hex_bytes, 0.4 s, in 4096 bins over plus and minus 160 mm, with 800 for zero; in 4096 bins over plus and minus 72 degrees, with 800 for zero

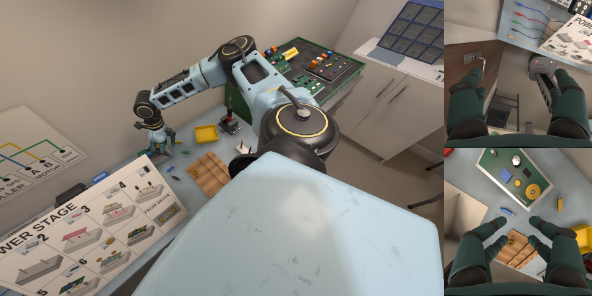R -228 575 390, 1 100 -5, 23 4 97, 34, tips 18 -25 131, 19 25 131, -19 25 131, -19 -25 131. L -515 226 -246, 0 100 0, 50 0 87, 112, tips 19 66 131, 19 -66 131, -19 -66 131, -19 66 131. Base. Head -60 56. Camera 1494, 0 83 56, 100 0 0

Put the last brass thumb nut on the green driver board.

6D079C80B7EE8044C7B13800800800800800800800800800800800800800800800800800800000800800800800800800800800800800800800800800800800800
